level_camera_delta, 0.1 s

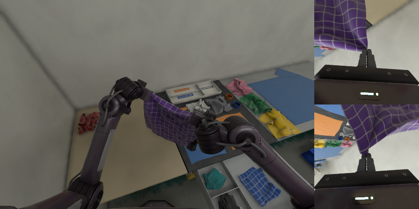R 195 446 336, 25 53 81, -88 -24 42, 2. L -61 443 475, 20 69 70, -88 -19 44, 2. Base. Head 0 49. Camera 1641, 0 75 66, 100 0 0

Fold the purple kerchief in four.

R475504508496498499501 L475506514501499500501 B500500500
